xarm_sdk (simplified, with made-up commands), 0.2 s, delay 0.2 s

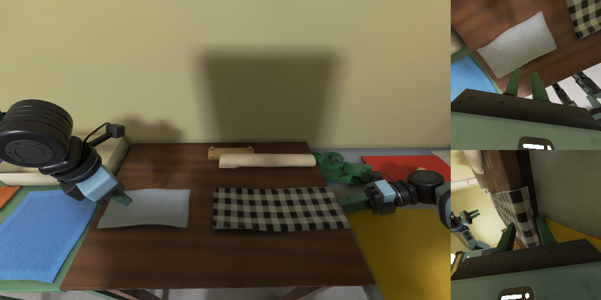R 466 -364 818, -2 89 -46, 0 -46 -89, 44. L 406 234 973, 13 -10 -99, -64 -77 0, 24. Base. Head 0 45. Camera 185 0 1338, 71 0 -70, 0 -100 0
right.set_servo_cartesian([466.2, -363.9, 817.6, -117.6, 0.5, 1.3])
right.set_gripper_position(339)
left.set_servo_cartesian([406.1, 234.0, 972.8, -179.8, -9.6, -40.0])
left.set_gripper_position(185)
base.move(0.0, 0.0, 0.0)
head.move(0.0, 44.6)

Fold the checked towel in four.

right.set_servo_cartesian([466.1, -356.5, 826.8, -117.6, 0.5, 1.3])
base.move(-0.1, -0.2, 0.0)
